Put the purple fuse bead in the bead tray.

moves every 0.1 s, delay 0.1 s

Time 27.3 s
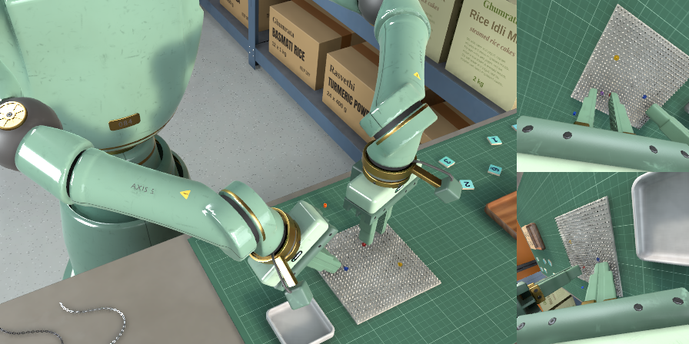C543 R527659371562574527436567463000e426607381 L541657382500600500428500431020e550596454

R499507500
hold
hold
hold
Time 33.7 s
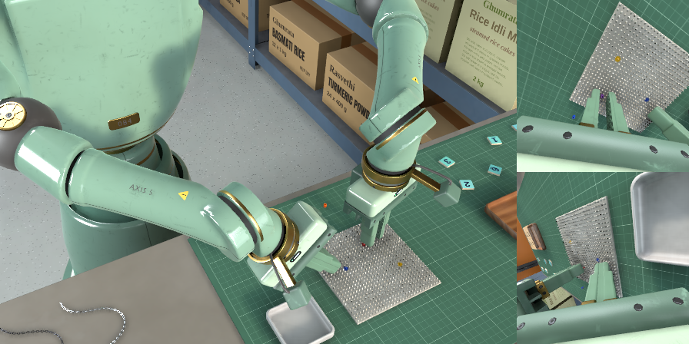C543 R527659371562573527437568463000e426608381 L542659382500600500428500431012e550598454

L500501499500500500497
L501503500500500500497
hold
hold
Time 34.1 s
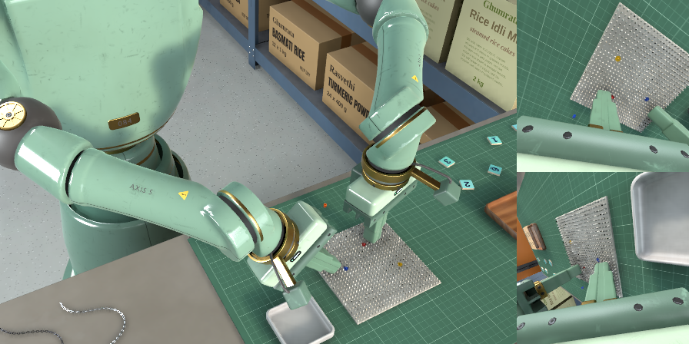C543 R527659371562573527437568463000e426608381 L542659383500600500428500431000e550597454

L502502500
hold
L503501501
hold
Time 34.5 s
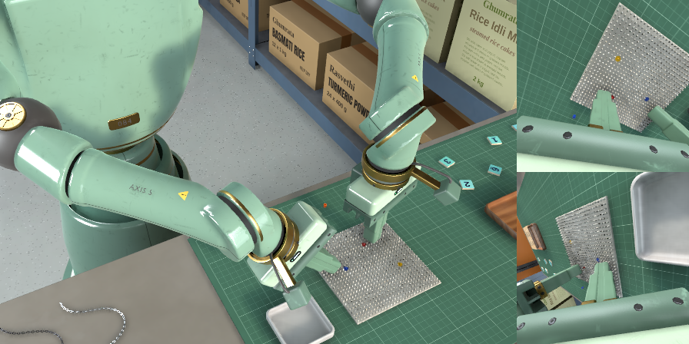C543 R527659371563573527437568463000e426608381 L542659383500600500428500431000e550597454

L503501501
hold
hold
hold
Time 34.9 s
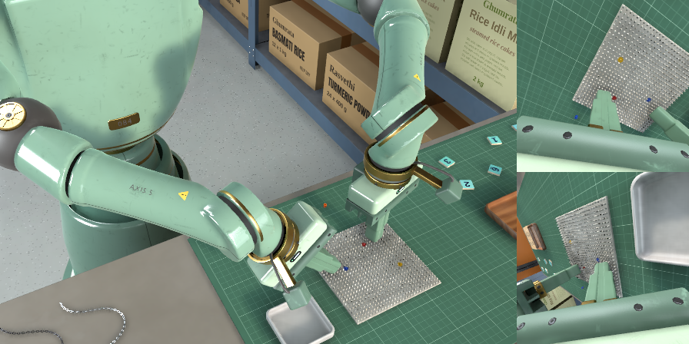C543 R527659371562573527437568463000e426608381 L542659383500600500428500431000e551597455

L501499499501500500500
L500498499501501501516
L499498498
L498500498
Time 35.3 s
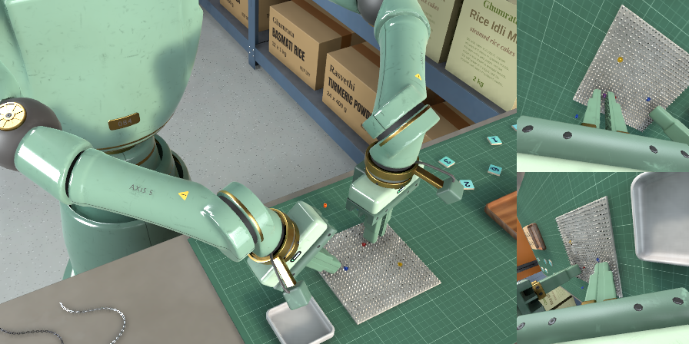C543 R527659371562573527437568463000e426608381 L542658383500600500427500431016e550597455

hold
hold
hold
hold
hold
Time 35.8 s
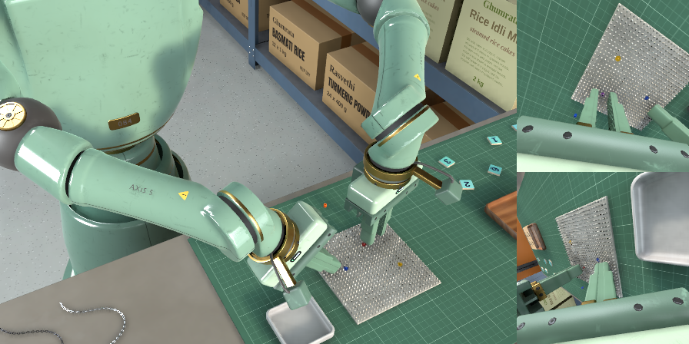C543 R527659371562573527437568463000e426608381 L542658383500600500427500431016e550597454

hold
hold
L501502498
hold
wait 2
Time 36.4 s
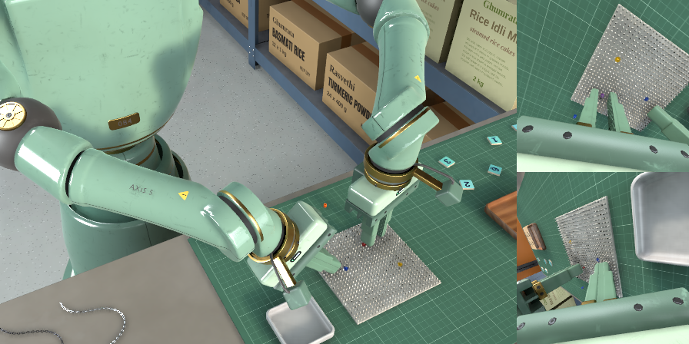C543 R527659371562573527437568463000e426608381 L542659382499600500427500431016e550597454

hold
hold
hold
hold
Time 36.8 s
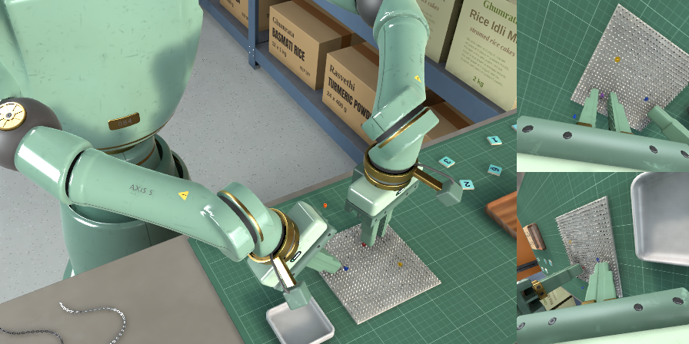C543 R527659371562573527437568463000e426608381 L542659382499600500427500431016e550597454

hold
hold
L501501500500504500500
L501501500500511500500
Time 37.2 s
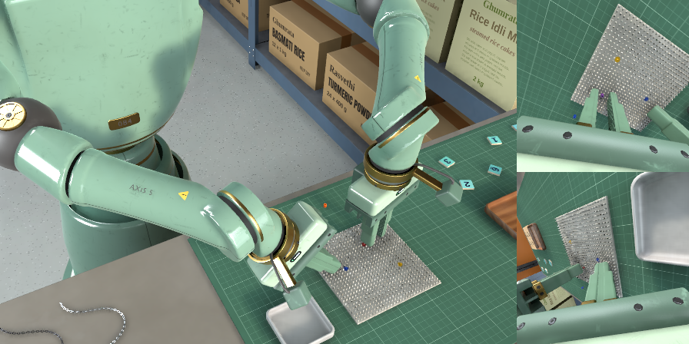C543 R527659371562573527437568463000e426608381 L542659382499600500427500431016e550597454

L501501500500516500500
L500501499500518500500
L500501499500519500500
L500502500500519500500
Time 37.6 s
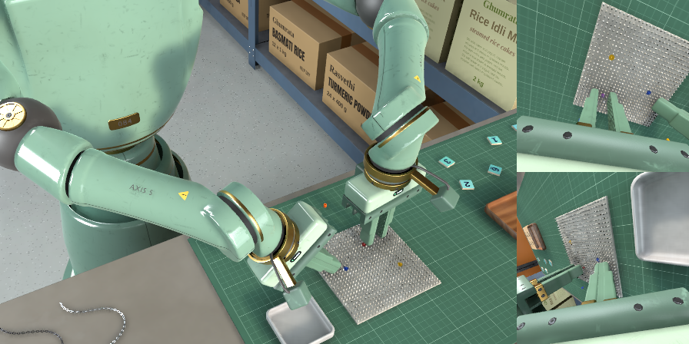C543 R527659371562573527437568463000e426608381 L542659383500600500415500447016e550598454

L501502500500519500500
L501501500500519500500
L501501500500514500500
L501503500500507500500
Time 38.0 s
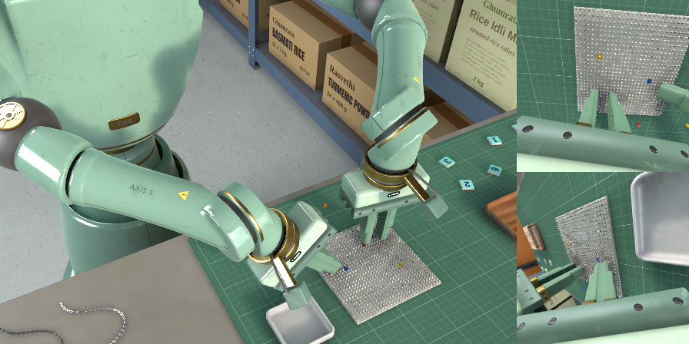C543 R527659371562573527437568463000e426608381 L542659383500600500404500472016e550600455

L501504499
R501501499500500500500 L501501499
hold
hold
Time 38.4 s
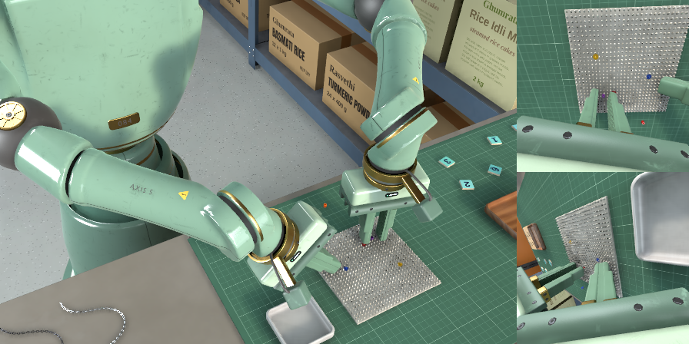C543 R527659371563573527437568463000e426608381 L542659383500600500402500479016e550600455

hold
hold
hold
L499501500
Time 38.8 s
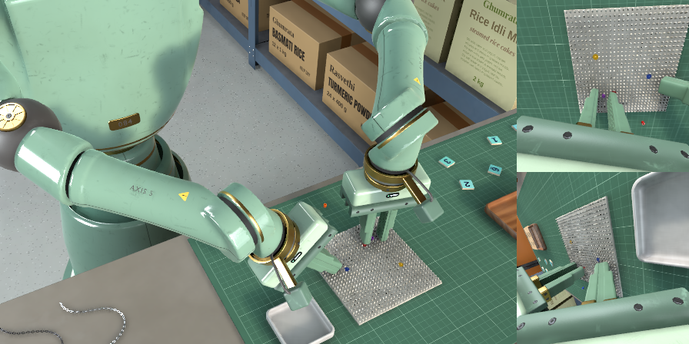C543 R527659371563573527437568463000e426607381 L542659383500600500402500479016e550600455

hold
L500502500500500500495
hold
L500502500
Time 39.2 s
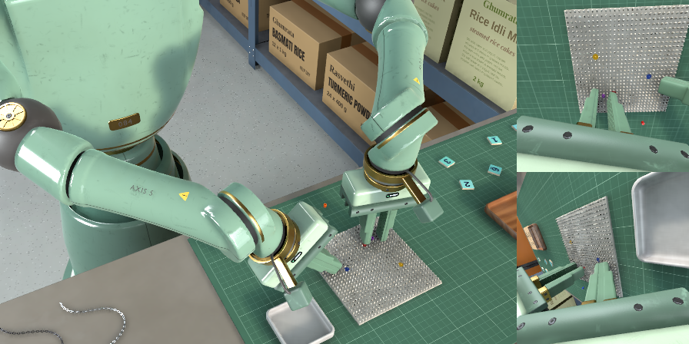C543 R527659371562573527437568463000e426607381 L542659383500600500402500478015e550600455

L500502500500500500497
hold
L501502500500500499497
hold
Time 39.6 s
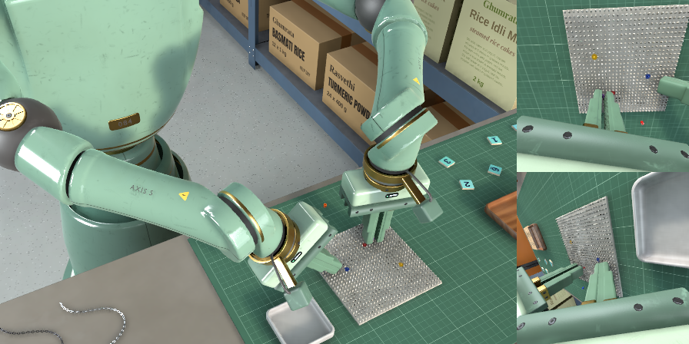C543 R527659371563573527437568463000e426607381 L542659382500600500402500479006e550600455

hold
hold
hold
R499504501 L500502500501499500505
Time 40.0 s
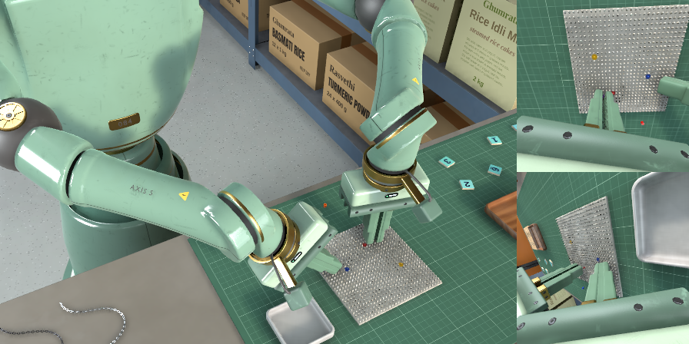C543 R527659371563573527437568463000e426607381 L542659382500600500402500479004e550600455

R499507501
R499509501 L500502500500500500500
R499510501 L500502500500500500509
R499511501
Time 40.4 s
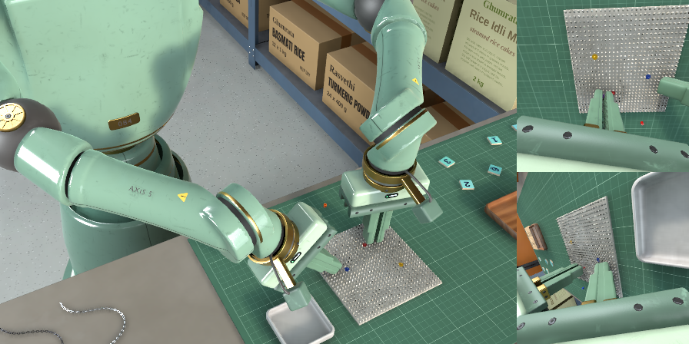C543 R527659371563572527438569463000e426608381 L542659382501600500402501478004e550600454

L501502500
hold
L502503501
L503503501
L504503501
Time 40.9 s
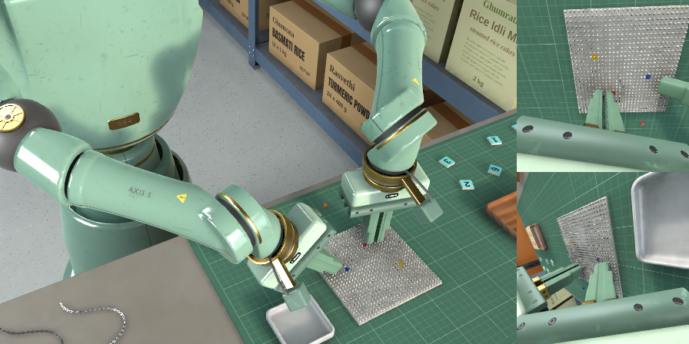C543 R527659371564572527438569463000e425608381 L542659382500600500402500478005e550600454

L505503501
hold
R499510500 L505503501500500499500
hold
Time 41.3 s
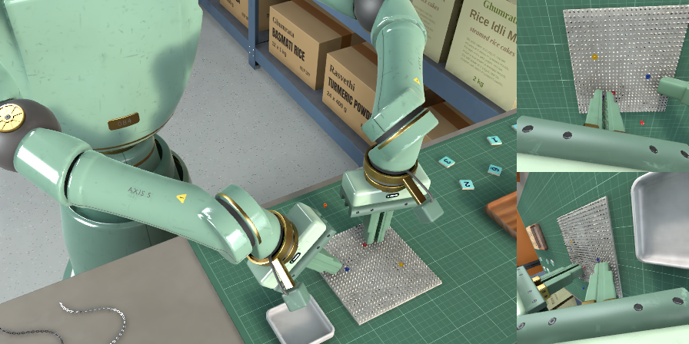C543 R527659371564572527438569463000e426608381 L542659382500600500402500478005e550600454

hold
L507503502
L508503502
L509503502
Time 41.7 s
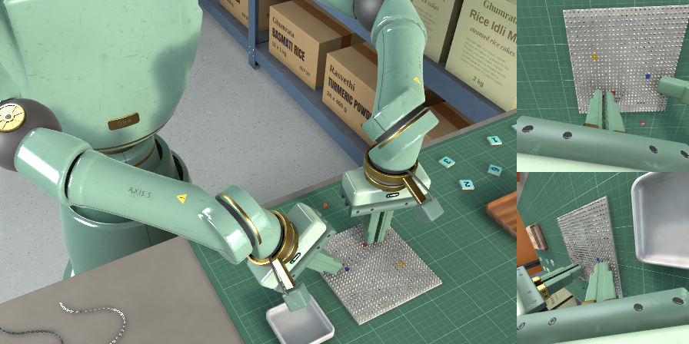C543 R527659371564572528438569463000e426608381 L542659382499600499402499479005e550600455

L510503502
hold
hold
hold
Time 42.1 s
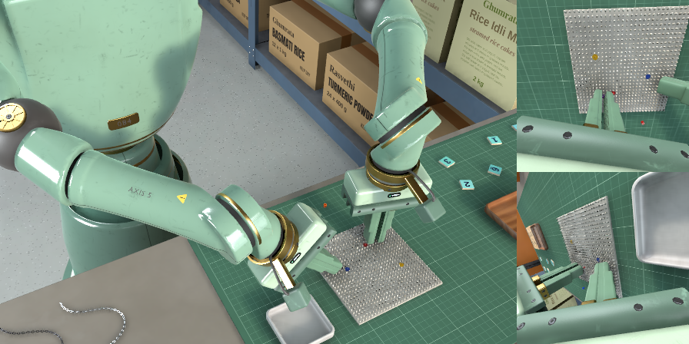C543 R527659371564572528438569463000e426608382 L542659382498600499402498479005e550600455

L510504503
hold
L511504503
L512504503
hold
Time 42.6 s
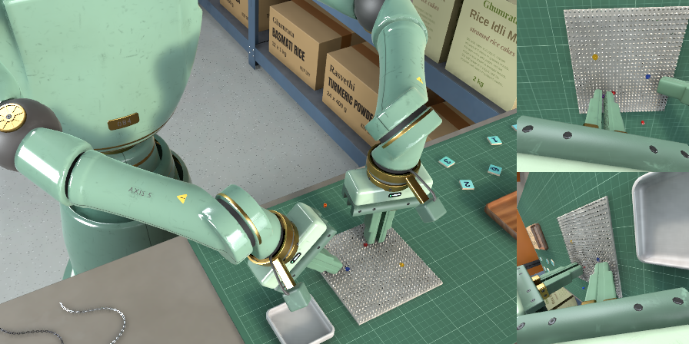C543 R528659371564572528438570463000e426608382 L543659382498600499402498479005e550600455

hold
R497511499 L511504504
L512504505
R497512499 L513504505
R496512499
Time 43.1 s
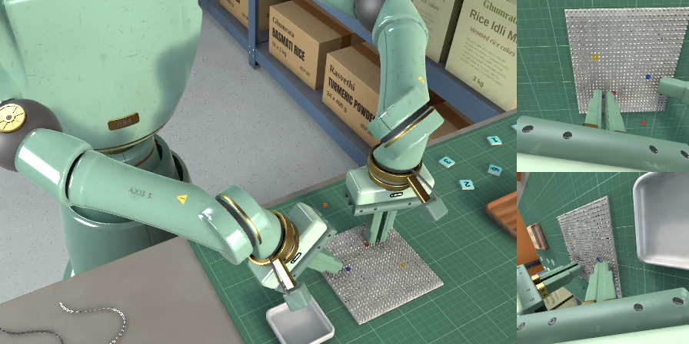C543 R528659371564571528439570463000e426608382 L543659382498600499402497479006e550600455

L513504505
hold
hold
R496513498 L514504505
R495513498
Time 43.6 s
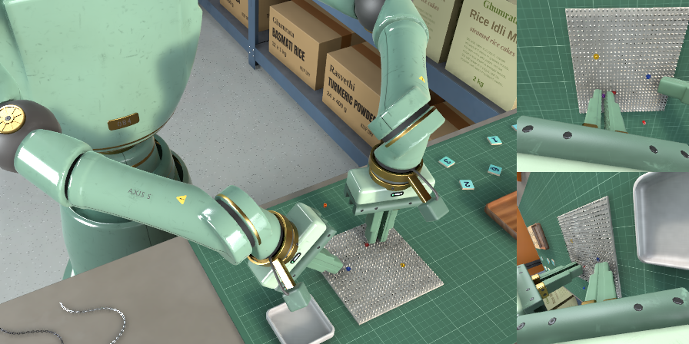C543 R528659371565571528439570463000e426608381 L543659383497600499402497479006e550600456

R495514498 L515504506
hold
L515504506
hold
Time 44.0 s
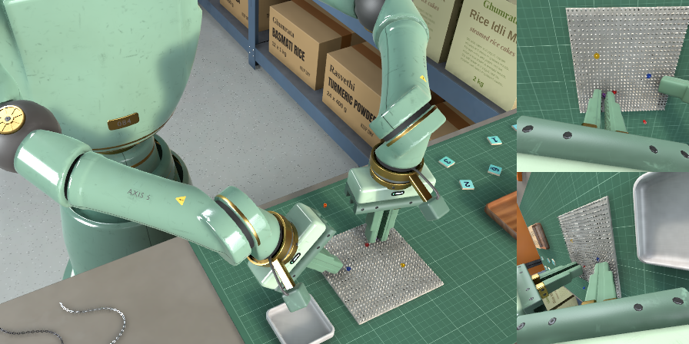C543 R528659371565571528439570463000e426609382 L543659383497600498402497479008e551600456

hold
R494514498 L515504506
hold
L514504507
hold
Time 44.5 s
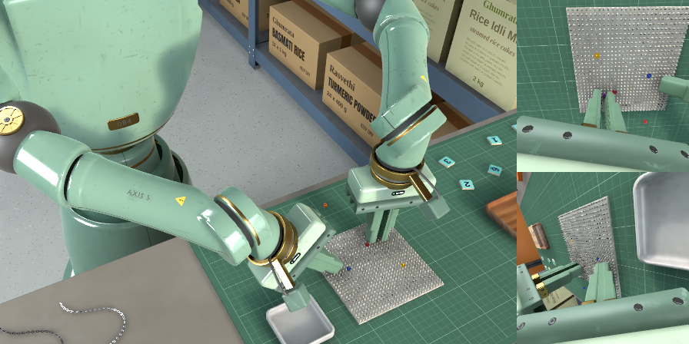C543 R528659371565570528440571463000e425609381 L543659383497600498402496479008e551600456

L514504507
R494514497
hold
hold
L514504505502490496500
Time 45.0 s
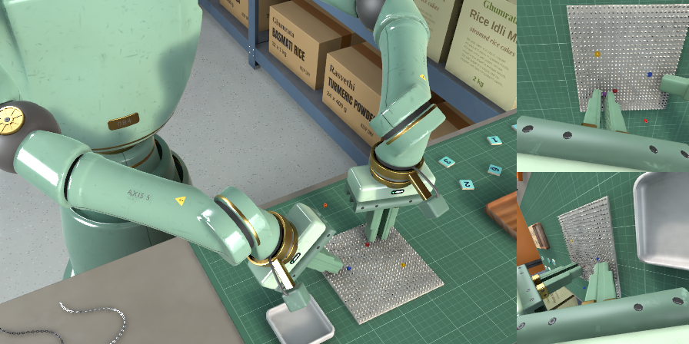C543 R528659371565570528440571463000e425609381 L543659384497600498402497480008e551600457

L514504505502481496500
L514504505503476496500
L514504505503475496500
L514504505502476496500
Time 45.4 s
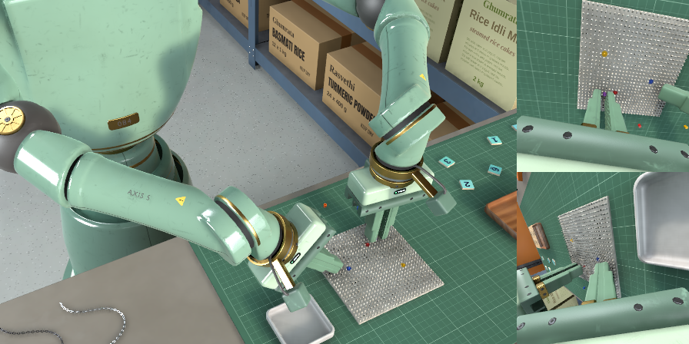C543 R528659371565570528440571463000e425609381 L543659383497600498408497460008e551600457

L514504506502478496500
L514504506503485497500
L513504507503493497505
hold
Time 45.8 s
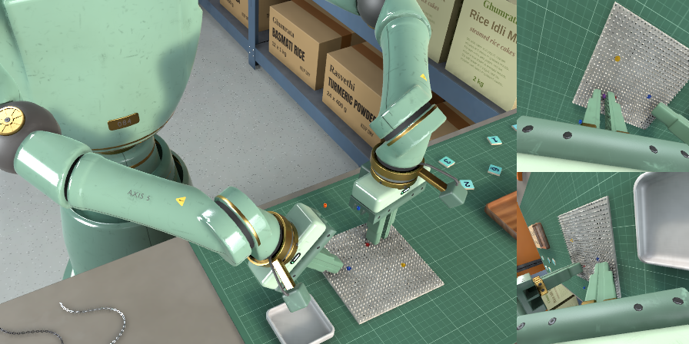C543 R528659371565570528440571463000e425609381 L544659383497600498423497437009e551599456

hold
hold
hold
hold
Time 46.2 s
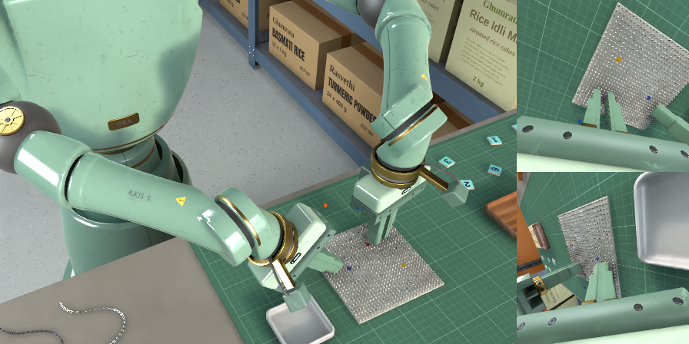C543 R528659372565570528440571463000e425609381 L544659383497600498424496435008e551599456

hold
hold
R493515496 L513504508
L514505508504500495500
R493516496
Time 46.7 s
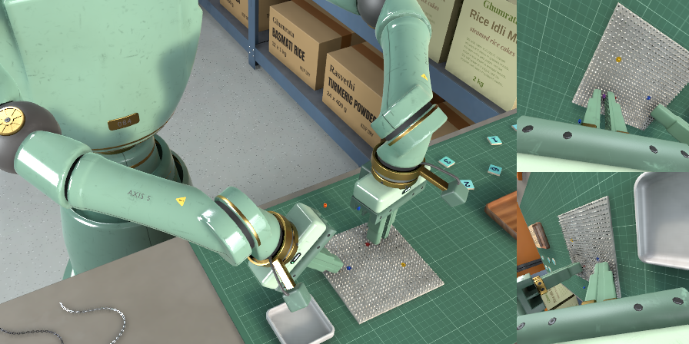C543 R528659372565570528440571463000e425609381 L544659383497600498424496435008e551599456

L514505509504499495500
L514505509504499495500
hold
L514505508
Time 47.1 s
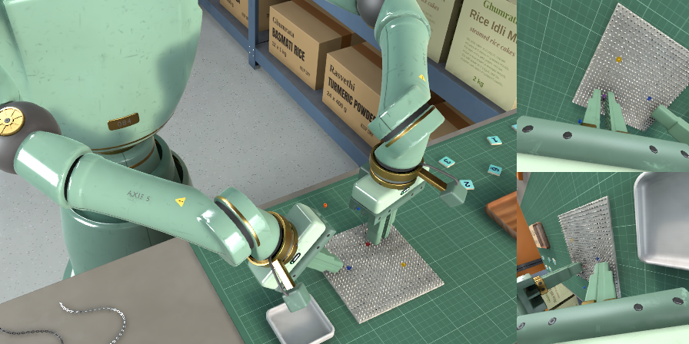C543 R528659372566570528440571463000e425609381 L544659383499600499424499436009e551598456

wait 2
R492517495 L515505509
L515505509504499495500
R492518495
L516505510505499494500
hold
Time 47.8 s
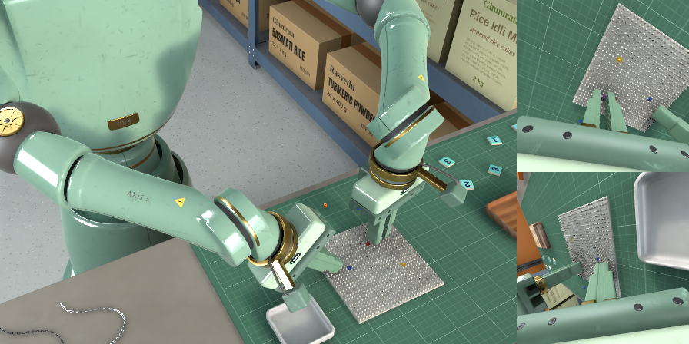C543 R528659372566570529440571463000e425609381 L544659383500600500424499435009e551598456

L515505509504500495505
hold
L515505509504500496505
hold
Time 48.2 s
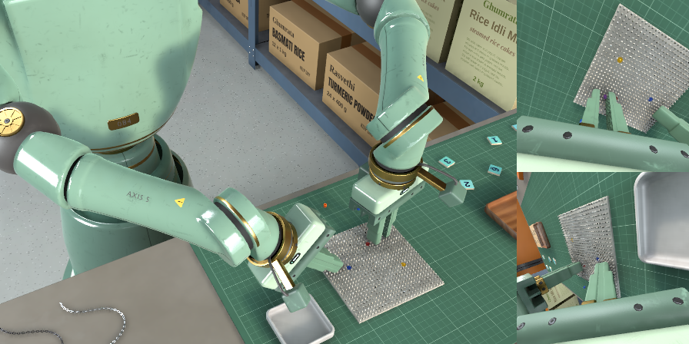C543 R528659372566570529441572463000e425609381 L544659383501600500424501436011e551598455

L514505508504499496505
hold
L514505508504499495505
hold
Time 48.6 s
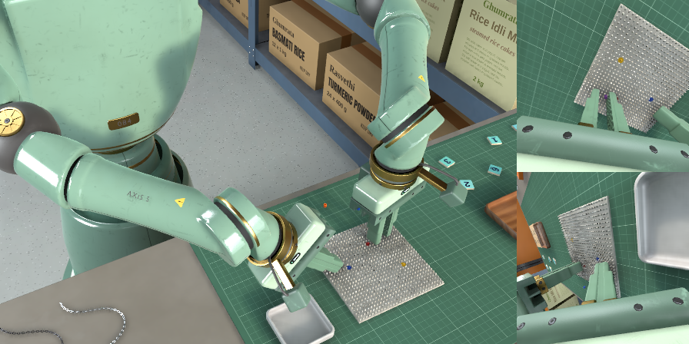C543 R528659372566570529440572463000e425609381 L544659384500600501424501435013e551598455

L514505508503500496505
hold
L513505508503499496505
hold
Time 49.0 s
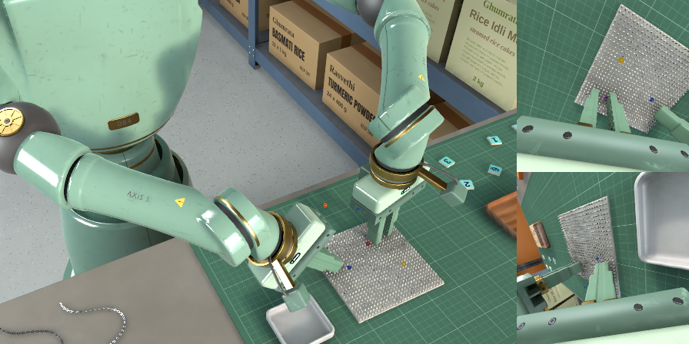C543 R528659372566570529440572463000e425609381 L545659384501600500423501436015e551598456

L513505507
hold
hold
hold
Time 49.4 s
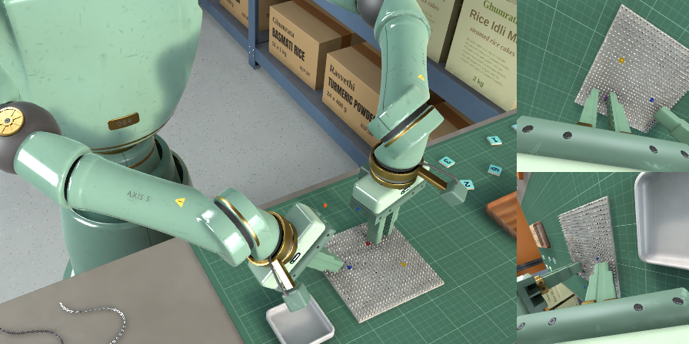C543 R528659372566570529440572463000e425609381 L545659384501600500424501435015e551598456

hold
hold
hold
hold
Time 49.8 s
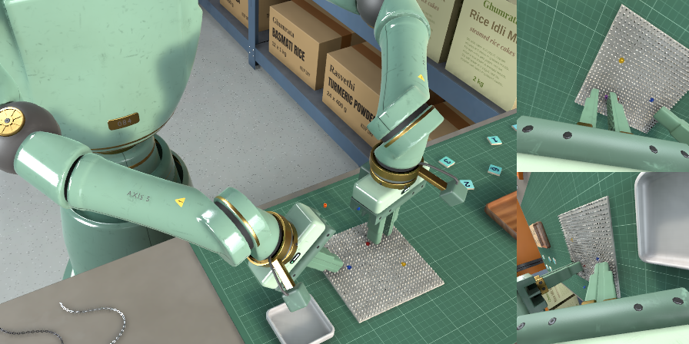C543 R528659372566570529440572463000e425609381 L545659384501600500424501435015e551598456

hold
hold
hold
hold
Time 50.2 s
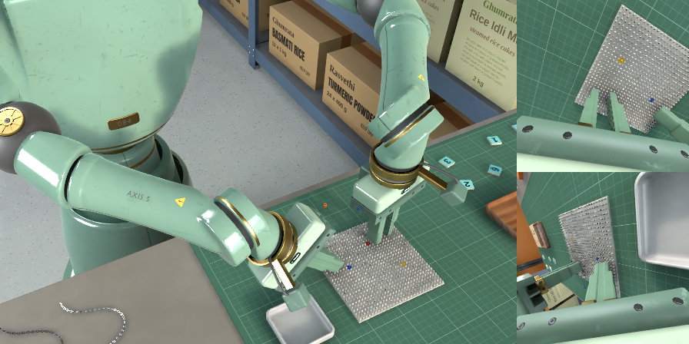C543 R528659372566570529440572463000e425609381 L545659384501600500424501435015e551598456

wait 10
R493517494 L510505505503500497500
R494516495 L507504503502500498500
R495515495 L505504501
R497514496 L503503499501499499505
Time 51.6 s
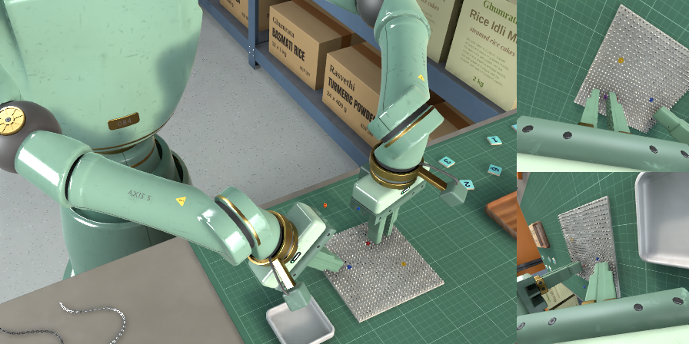C543 R528659372565570529440571463000e425609382 L545659384501600500424501436013e551598455

R498514497 L501503498
R499513498 L500502497500500500505
L500502497500500500505
hold
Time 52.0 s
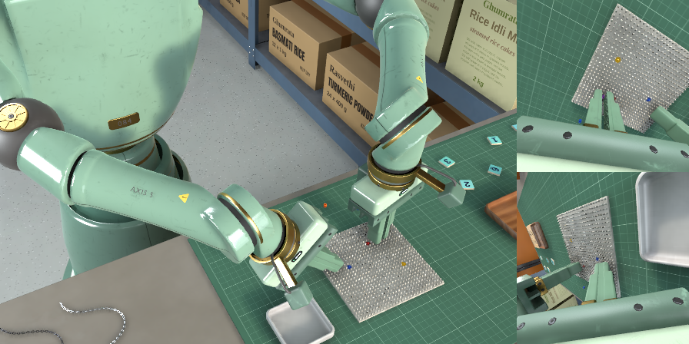C543 R528659372564571528439570463000e426608382 L544659383501600500424501435005e550598455

L502502499500500500508
hold
hold
L501502499
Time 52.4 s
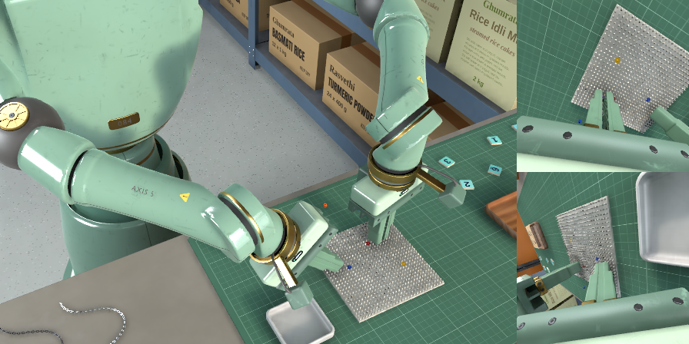C543 R528659372564572528438569463000e426608382 L544659383501600500424501435004e550598455

hold
hold
R500513498 L499502497500500501500
R501513499 L497502496
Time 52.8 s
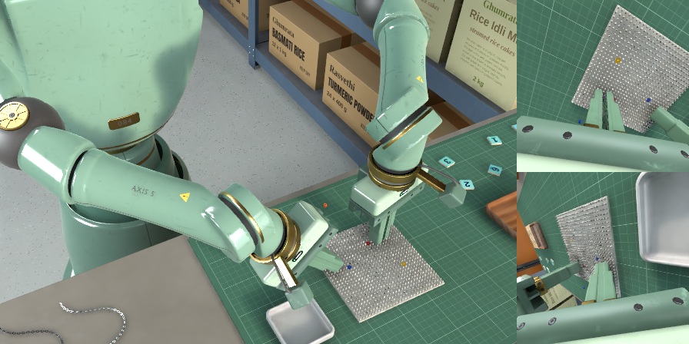C543 R528659372564572528438569463000e426608382 L544659383501600500424501435004e550598454

R502513499 L495502495499500502500
L493502493
R503513500 L492502492498500503500
R504513501 L490502491
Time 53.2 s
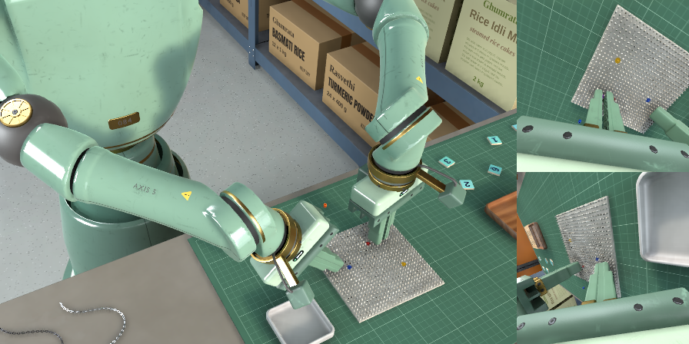C543 R528659372563572528437569463000e427608382 L544659383501600501424501435005e550598454

hold
hold
hold
R505513501 L490502491497501504500
R505513502 L489502490
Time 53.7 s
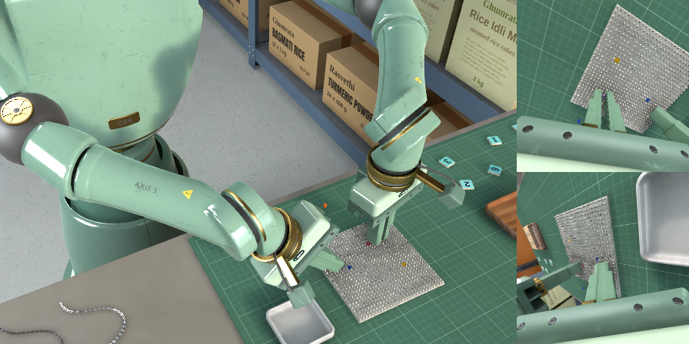C543 R528659372563573528437568463000e428607383 L544659383502600501424502435006e550598454

R506514502 L488502489497500505500
L487502489
R507514503
hold
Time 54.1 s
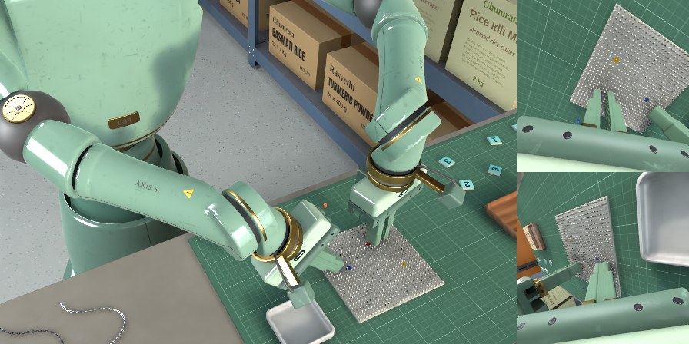C543 R528659372562573527437568463000e428607383 L543659382501600500425501434008e549599454

L487502489
hold
R506514503 L488502489
R505513502 L490502491497501504500
R504512502 L493503493498501503500
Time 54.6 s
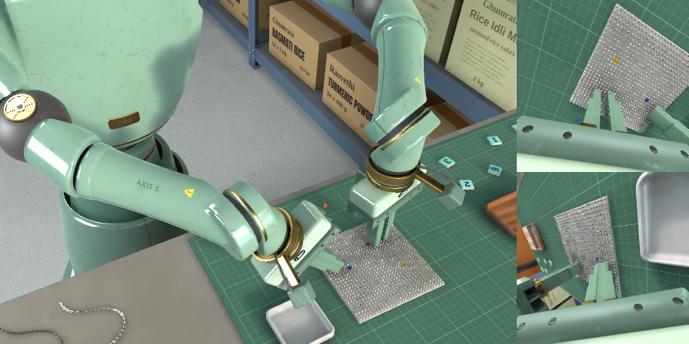C543 R528659372562574527436568463000e428607383 L543659382501600500425501434008e549598453

R502512501 L495503495
R501511500 L498503497499501502500
R499510499 L500503499500501501500
L501503500501500500500
